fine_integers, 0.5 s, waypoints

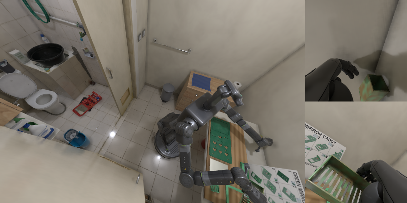R 572 -122 1160, 46 6 -89, 88 14 46, 70, tips 15 2 124, 21 86 125, 4 86 125, -13 86 121, -28 89 109. L 590 579 932, -19 70 -69, -89 -42 -17, 64, tips 15 -8 124, 24 -87 126, 6 -86 125, -10 -40 66, -22 -39 60. Base. Camera 13 -583 1964, -38 38 -84, 60 80 9
57162,-12156,116047,18049,21101,5063,6954,1542,173,12442,2063,8619,12545,438,8634,12542,-1268,8577,12119,-2791,8928,10921,58953,57913,93159,-21313,12538,7588,6386,1496,-767,12439,2361,-8668,12574,625,-8639,12532,-983,-4000,6614,-2151,-3888,5984,0,0,0

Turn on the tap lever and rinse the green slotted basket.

57146,-12164,116075,18049,21100,5068,5455,1663,2925,12338,2091,7229,12437,409,7975,12409,-1234,8096,12083,-2786,9027,10877,59271,59711,90145,-21266,12634,7451,5739,1515,-1032,12438,2359,-8521,12475,622,-8401,12534,-983,-4063,6641,-2051,-3888,5984,-2,3,-4
